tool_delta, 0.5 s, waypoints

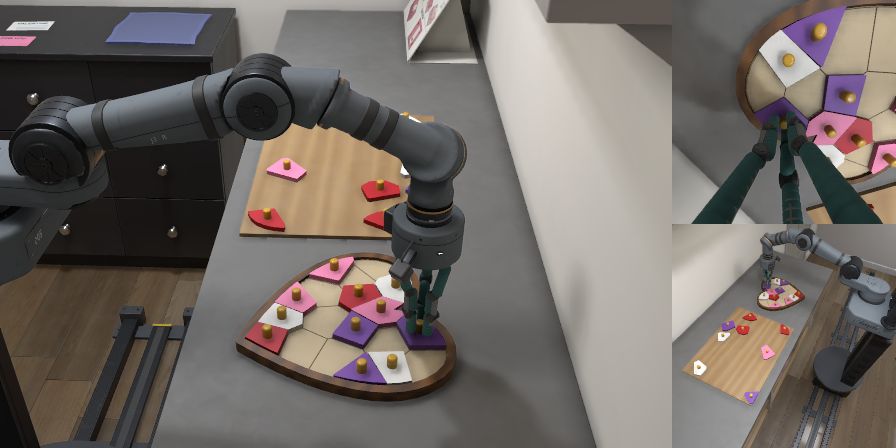R 126 783 884, 0 100 0, -97 0 -24, 14. Base. Camera 1622, 0 56 83, 100 0 0

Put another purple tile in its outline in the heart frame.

R499498502500500500513 B500500500
